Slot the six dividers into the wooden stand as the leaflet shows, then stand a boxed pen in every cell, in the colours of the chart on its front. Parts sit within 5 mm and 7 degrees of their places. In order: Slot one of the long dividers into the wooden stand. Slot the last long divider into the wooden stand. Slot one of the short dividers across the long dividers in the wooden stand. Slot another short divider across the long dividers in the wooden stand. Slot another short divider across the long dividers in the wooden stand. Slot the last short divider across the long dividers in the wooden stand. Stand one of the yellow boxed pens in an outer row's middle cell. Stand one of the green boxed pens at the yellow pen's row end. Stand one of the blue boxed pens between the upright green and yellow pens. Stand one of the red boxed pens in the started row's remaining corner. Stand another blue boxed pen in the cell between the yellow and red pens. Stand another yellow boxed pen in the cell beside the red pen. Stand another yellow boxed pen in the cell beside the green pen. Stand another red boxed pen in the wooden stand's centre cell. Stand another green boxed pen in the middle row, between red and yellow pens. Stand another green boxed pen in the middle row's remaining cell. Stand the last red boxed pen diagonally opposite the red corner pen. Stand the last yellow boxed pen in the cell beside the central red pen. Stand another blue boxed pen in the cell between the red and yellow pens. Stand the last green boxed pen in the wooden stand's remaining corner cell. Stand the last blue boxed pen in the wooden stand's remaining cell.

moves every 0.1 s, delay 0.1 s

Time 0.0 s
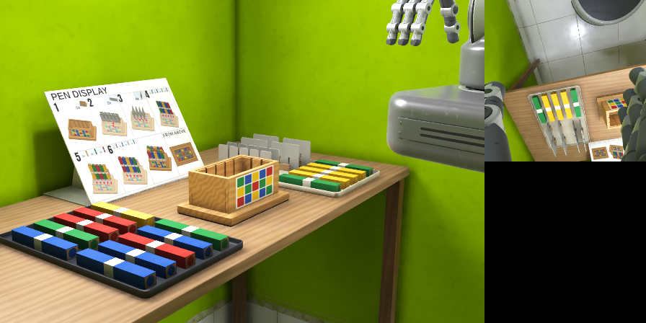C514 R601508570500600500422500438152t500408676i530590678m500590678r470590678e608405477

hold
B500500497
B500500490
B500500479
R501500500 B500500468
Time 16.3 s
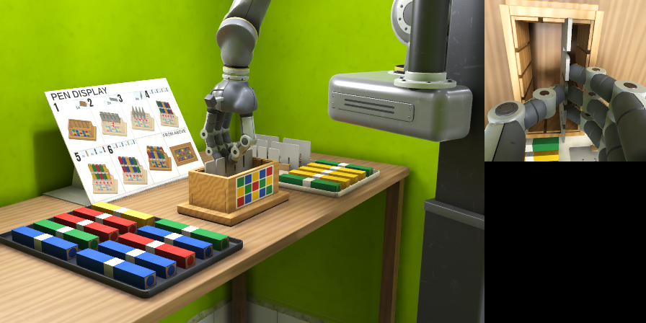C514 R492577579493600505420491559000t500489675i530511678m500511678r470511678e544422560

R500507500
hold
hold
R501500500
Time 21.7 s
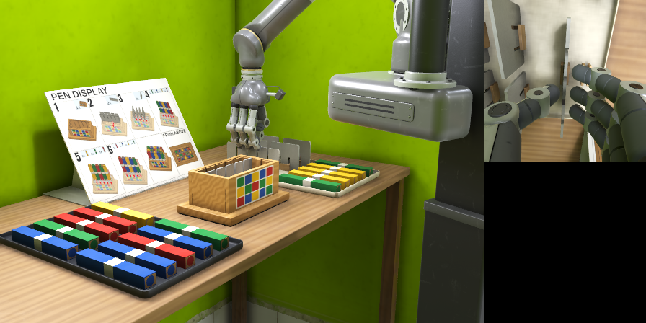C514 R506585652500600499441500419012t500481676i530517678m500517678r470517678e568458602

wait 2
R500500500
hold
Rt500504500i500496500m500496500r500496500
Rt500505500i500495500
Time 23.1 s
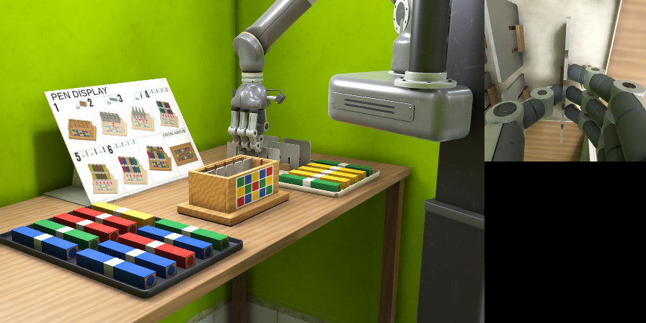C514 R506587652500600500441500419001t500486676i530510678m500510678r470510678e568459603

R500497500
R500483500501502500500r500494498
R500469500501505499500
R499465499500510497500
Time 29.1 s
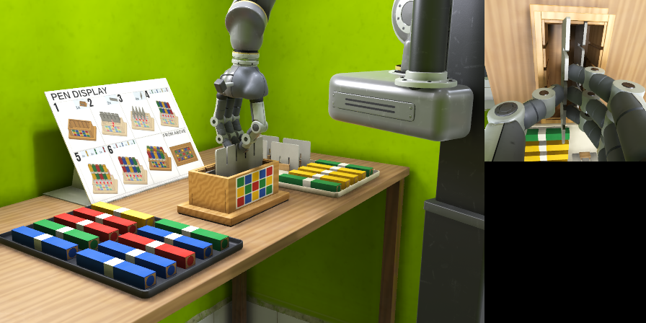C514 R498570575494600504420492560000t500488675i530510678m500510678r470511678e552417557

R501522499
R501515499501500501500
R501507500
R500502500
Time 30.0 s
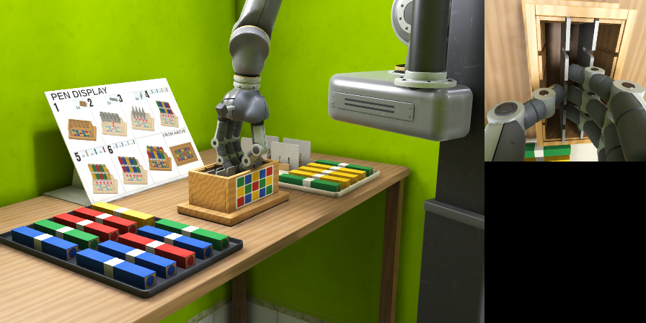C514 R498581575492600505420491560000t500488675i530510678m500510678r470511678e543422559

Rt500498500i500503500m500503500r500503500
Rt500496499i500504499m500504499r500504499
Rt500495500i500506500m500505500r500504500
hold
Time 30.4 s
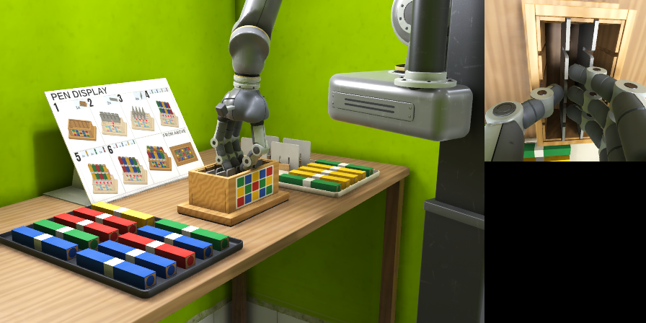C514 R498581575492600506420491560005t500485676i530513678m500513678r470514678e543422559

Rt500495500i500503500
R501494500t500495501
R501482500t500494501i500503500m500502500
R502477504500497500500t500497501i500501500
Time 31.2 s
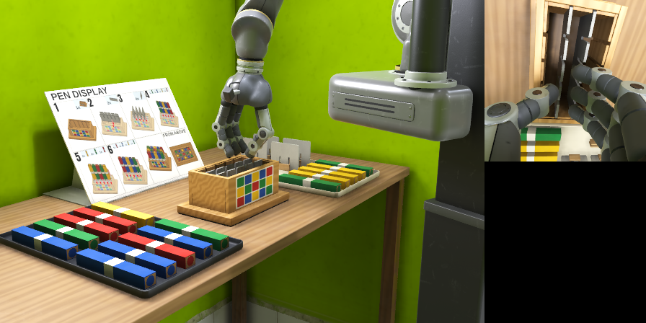C514 R500573580492600505413491549014t500480676i530518678m500517678r470516678e553418561

R513500534500482498500
R513500534500482498500
R512501533500482499500
R512501533500482499500
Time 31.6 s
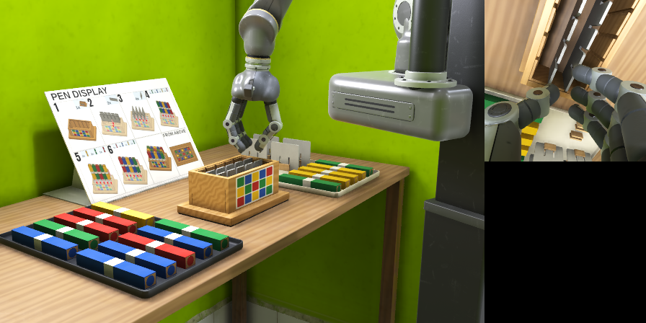C514 R505573593493600503404493526014t500480676i530518678m500517678r470516678e562422572

R512500533501482499500
R513500533501482499500
R513500533500482498500
R512500533500482498500
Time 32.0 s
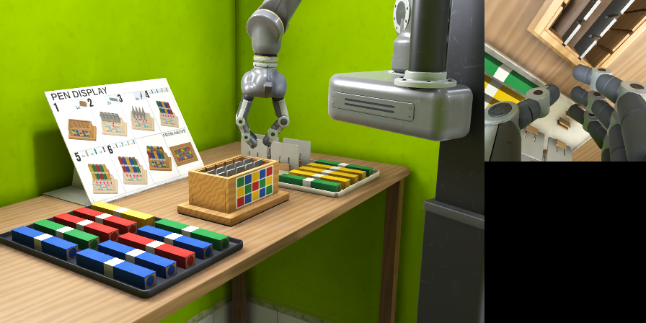C514 R511573609494600501400494495014t500481676i530518678m500517678r470516678e571427580

R512501534501482499500e518514516
R512500533501482499500
R513500533501482499500
R512500533501482499500
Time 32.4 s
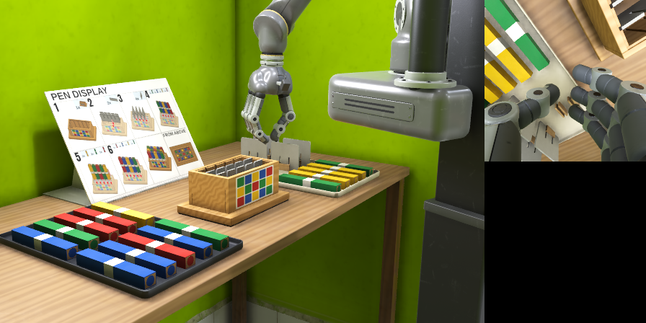C514 R516573622496600500404496471014t500481676i530518678m500517678r470516678e579433587

R512501533500482499500
R512500533500482498500
R513500533501482498500
R512500533501482499500
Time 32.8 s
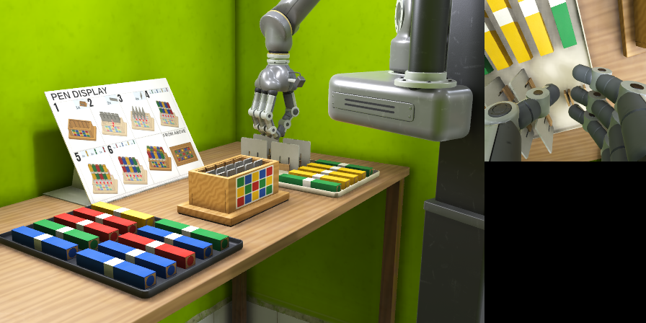C514 R522573639498600499418498442014t500481676i530518678m500517678r470516678e584440593

R512501532501482499500
R511504530501484499500
R509509526501489499500
R507511519501494499500
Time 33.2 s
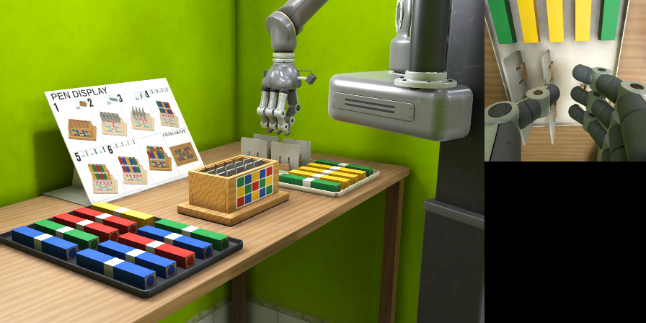C514 R527573651499600499434499424014t500481676i530518678m500517678r470516678e586447598

R505511513501497500500
R503508508
hold
hold
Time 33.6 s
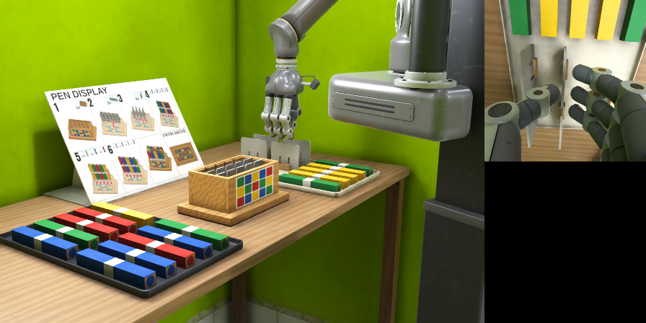C514 R530578659500600500441500419014t500481676i530518678m500517678r470516678e587452601

hold
R500500500
R500505500
R500512500
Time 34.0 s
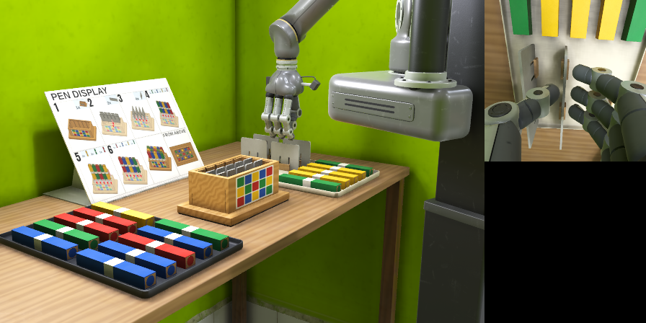C514 R530578659500600500441500419014t500481676i530518678m500517678r470516678e586452601

R500516500
R499516500
R499513500
R500508500
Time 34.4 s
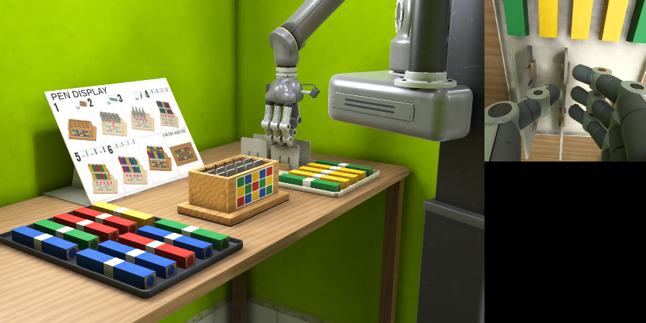C514 R530584659500600500441500419014t500481676i530518678m500517678r470516678e585456603

R501504500
Re503503501
hold
hold
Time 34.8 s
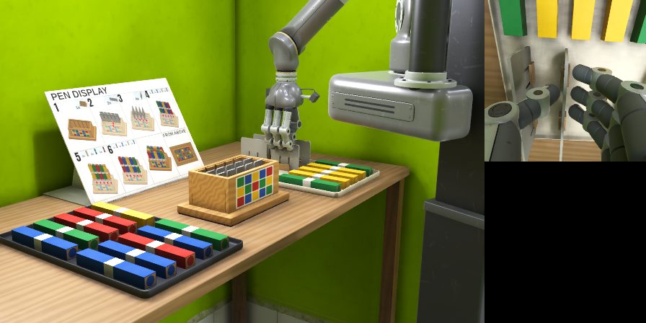C514 R530587660500600500441500419014t500481676i530518678m500517678r470516678e586458604

hold
hold
Rt500505500i500496500m500496500r500496500
Rm500495500r500495500
Rt500506500i500495500m500495500r500495500
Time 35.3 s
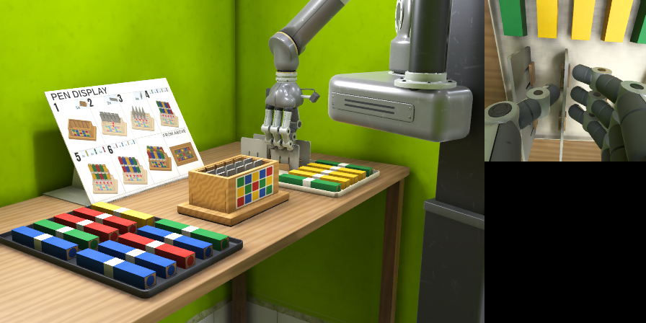C514 R530587660500600500441500419012t500481676i530517678m500517678r470516678e586458604

Rt500505500i500495500m500495500r500495500
Rt500505500i500495500m500495500r500495500
Rt500501500i500498500m500495500r500495500
Rt500504498i500499499m500499499r500498499
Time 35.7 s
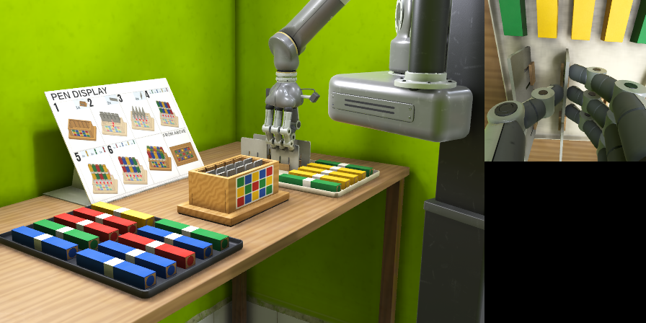C514 R530587660500600500441500419001t500486677i530512678m500511678r470510679e586458604

Rt500509496i500497498m500498498r500497498
Rt500514493i500494497m500496497r500495497
Rm500494497r500494497
R500497499i500493498
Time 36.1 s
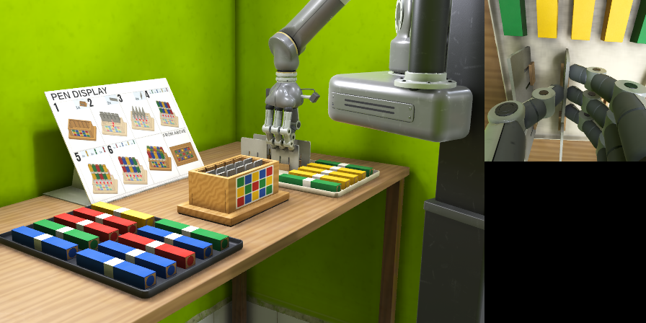C514 R530587660500600500441500419000t500488676i530511678m500511678r470510678e586458604

R500480499499500500500t500512495m500494498r500493497
R498464496497500501500
R491465480495500503500
R484475463493500505500
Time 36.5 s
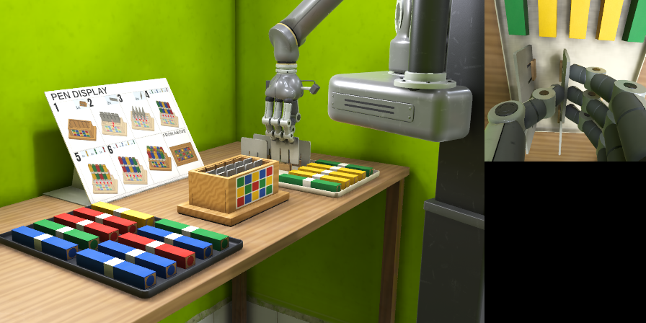C514 R529579659499600498441498419000t500488676i530511678m500511678r470510678e587453601

R480482454492500506500
R479484452491500506500
R479485451491500506500e511490493
R479485451491500506500e511492494
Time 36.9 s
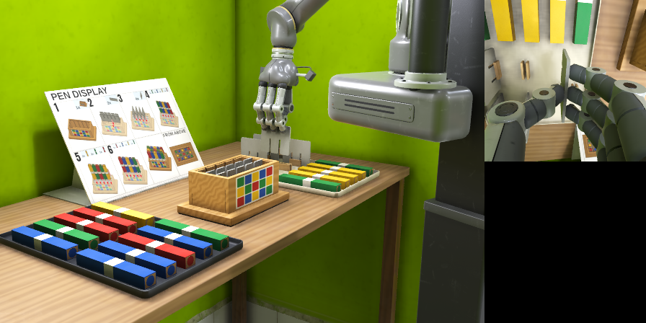C514 R521569640491599488442485420000t500488676i530511678m500511678r470510678e591445597

R479486451491500505500e509493495
R479488451492500505500
R478491450492500506500
R478493450491500506500
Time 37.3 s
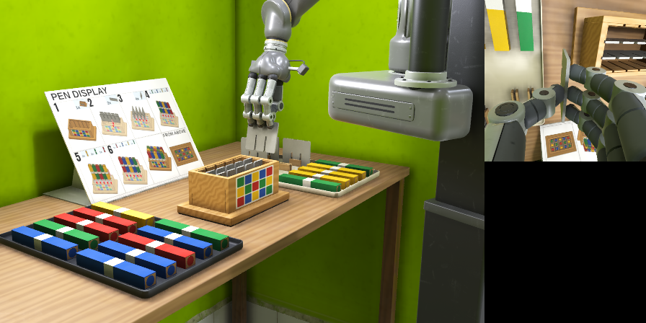C514 R512563618483596477444471423000t500488676i530511678m500510678r470510678e594441594

R478495451491500506500
R478497450491500506500
R478498450491500506500
R479499452492500506500
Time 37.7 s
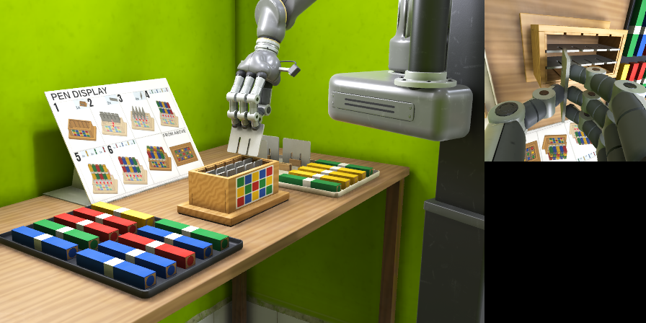C514 R502561596475590465447457427000t500488676i530511678m500510678r470510678e596441594

R482502459494500505500
R486505468495500504500
R490506478
R495505487
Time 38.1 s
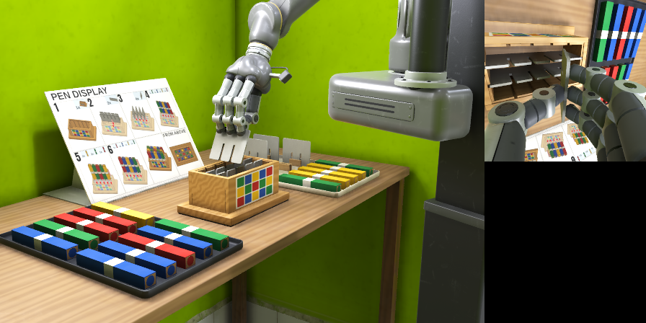C514 R494561578469585457450447431000t500488676i530511678m500510678r470510678e594444596

R497503494
R498502497
R500501499
hold
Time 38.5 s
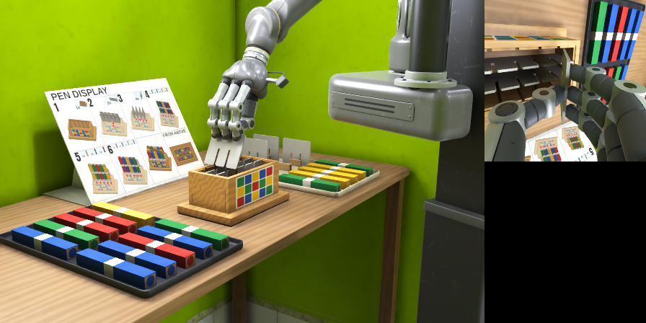C514 R492563574469584457450446432000t500488676i530511678m500510678r470510678e593445597

hold
hold
R501505500500499501500
R501510501500498501500
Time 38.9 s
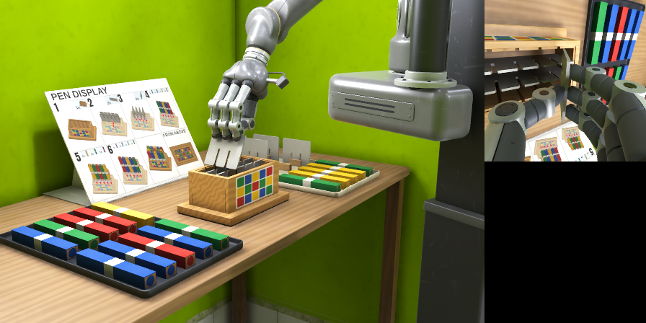C514 R492563574469584456450446432000t500488676i530511678m500510678r470510678e593445597

R501509501
R501505501
R501502502
R502502503
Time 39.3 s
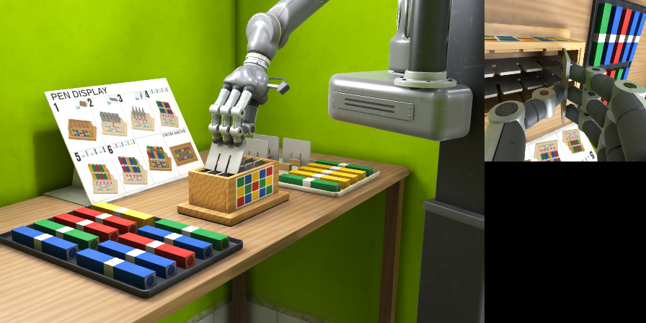C514 R493566574469584456452446431000t500488676i530511678m500510678r470509678e593448598

R502502503
R502501502501500500500
R498498498506500496500
R494496492512500491500
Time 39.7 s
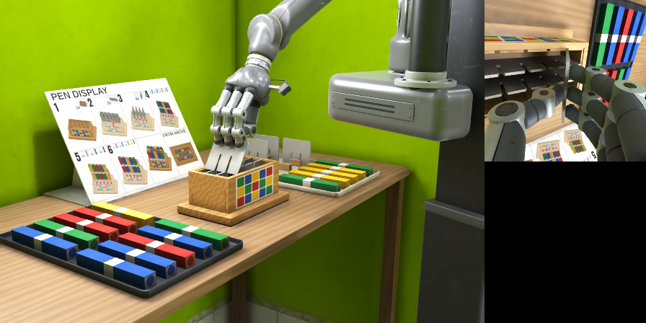C514 R494567575469584456452446431000t500488676i530511678m500510678r470509678e593448598

R491495488515500489500
R491495487515500489500
R491497487515500489500t500512495i500493497r500494498
R491498487514500490500
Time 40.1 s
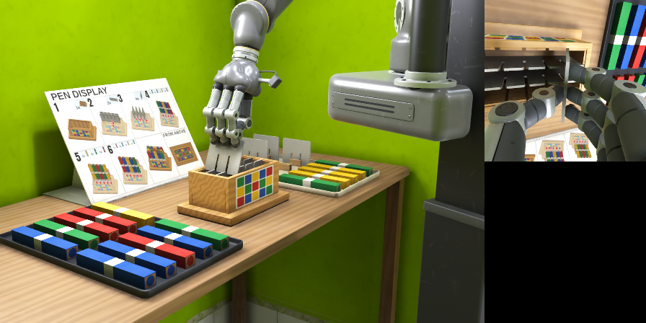C514 R491565572482595474446468422000t500488676i530511678m500510678r470509678e575432586

R491498488512500492500
R493498491509500493500
R497499496505500496500
hold
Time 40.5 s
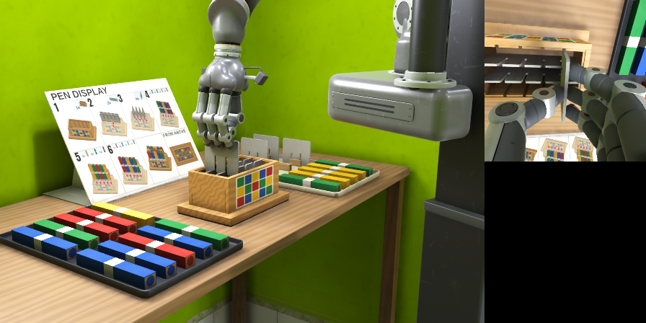C514 R487565567494599491443489419000t500488676i530511678m500510678r470510678e559423572

R500500500501500500500
hold
hold
R500513499
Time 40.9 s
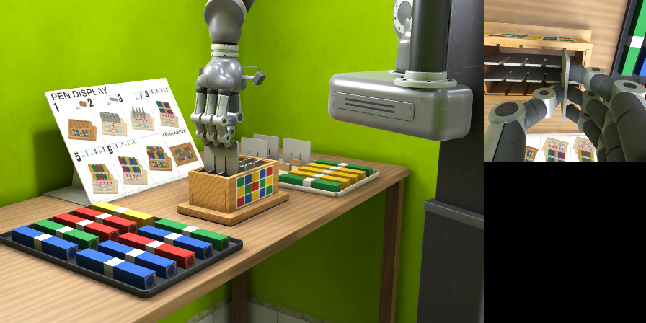C514 R487565567495600493443492418000t500488676i530511678m500510678r470510678e557423570

R500526499
R499531500501500500500
R500528500
R500522499501501500500
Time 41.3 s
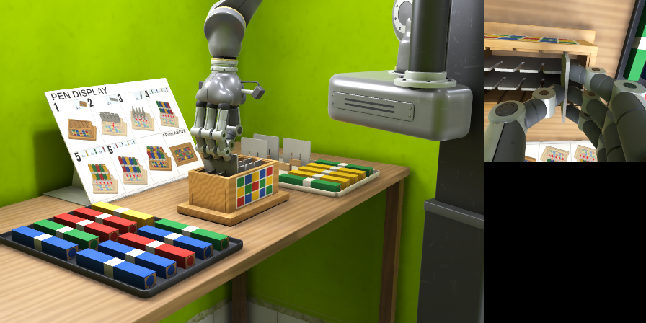C514 R487572567495600493443492418000t500488676i530511678m500510678r470510678e552427573

R500515500
R500508500
hold
hold
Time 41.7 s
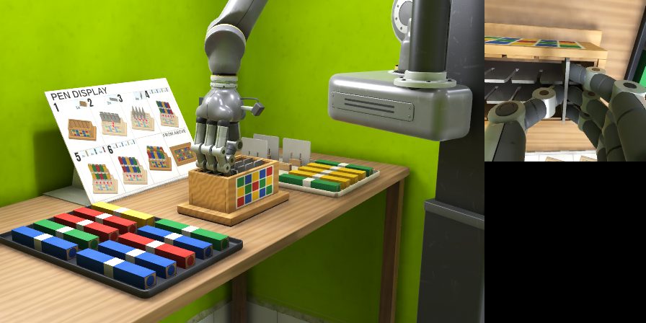C514 R487581566496600494442493419000t500488676i530511678m500510678r470510678e547431574

Rt500509497i500495498m500496499r500494498
Rt500503499i500498499m500499499r500498499
Rt500499500i500501500m500501500r500501500
Rt500498500i500502500m500502500r500502500
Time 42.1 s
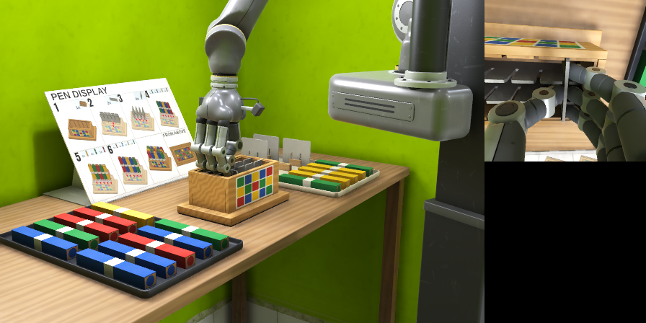C514 R487581566496600494442493419000t500487676i530511678m500511678r470510679e546431574

Rt500497500i500503500m500503500r500503500
Rt500496500i500504500m500504500r500504500
Rt500495500i500504500m500504500r500505500
hold
hold
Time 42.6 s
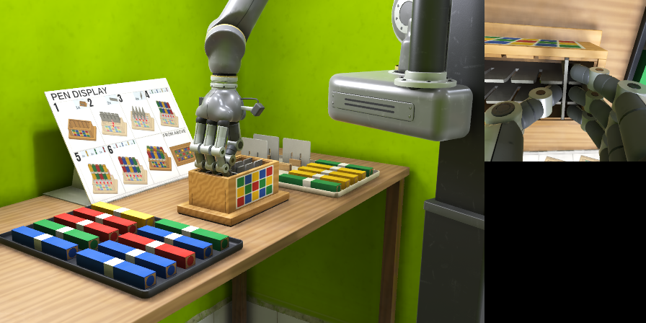C514 R487581566496600494442493419009t500483676i530515678m500515678r470515679e546431574

hold
R500498500
R500487500
R501477503
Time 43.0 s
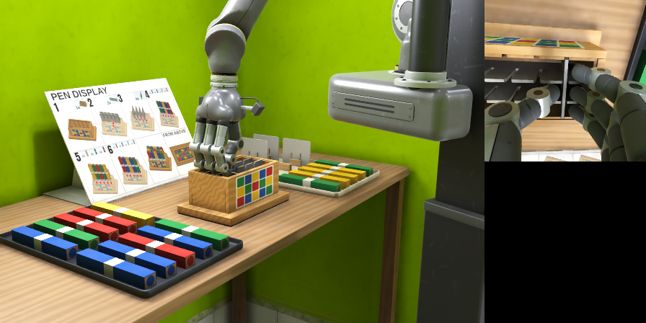C514 R487580566496600494442493419013t500481676i530517678m500517678r470517679e547431574

R504479516
R506488531501500499500
R508496544e518507516
R509500550
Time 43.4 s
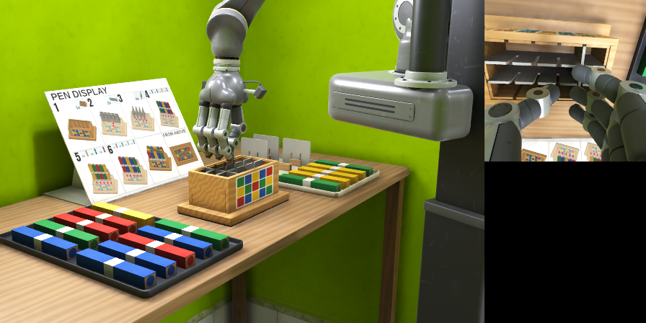C514 R489573576496600496442494419013t500481676i530517678m500517678r470517679e554427574

R510500552
R510500552501500499500
R510500551
R509500551502500499500
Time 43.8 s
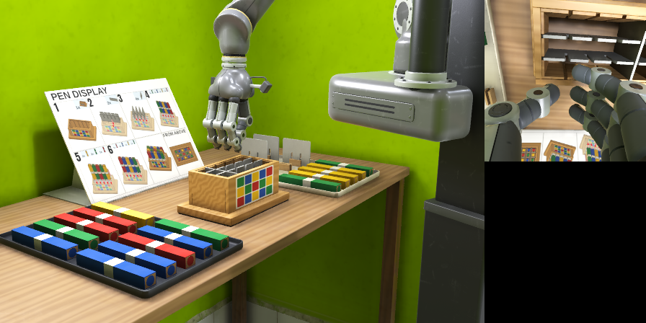C514 R493573599497600496442495419013t500481676i530517678m500517678r470517679e561432583

R510500552
R510501552
R510501552501500499500
R510500552
